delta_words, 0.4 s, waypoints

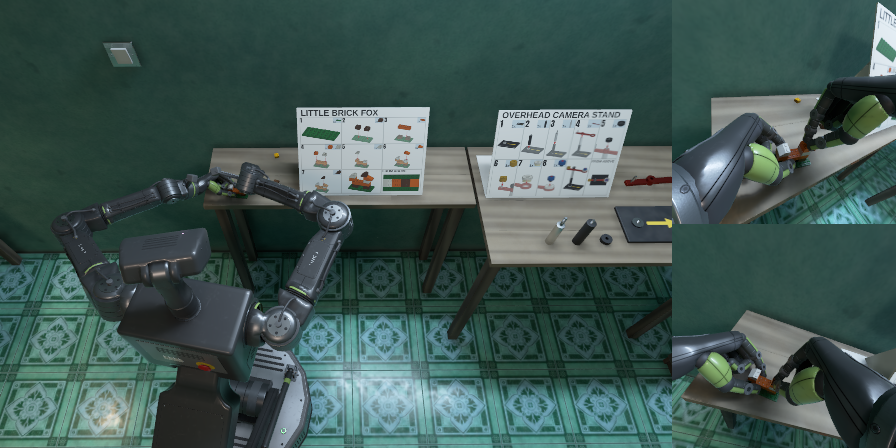R -311 1275 986, -31 95 9, 14 -5 99, 0, tips 17 39 124, 19 50 125, 7 44 68, -10 41 61, -21 40 55. L -348 1309 989, 76 64 -8, -13 4 -99, 3, tips 16 -35 124, 16 -60 125, 6 -45 63, -10 -43 56, -22 -42 50. Base. Camera 2108, 0 84 55, 100 0 0

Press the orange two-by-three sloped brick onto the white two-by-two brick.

R left 2 up 3 near 1 tipnear 1t499513496i500490496m500500498r500501499l500501499 L away 1 tipaway 0 close 3t502488496i502513496m500500500r500500500l500500500 B500500500
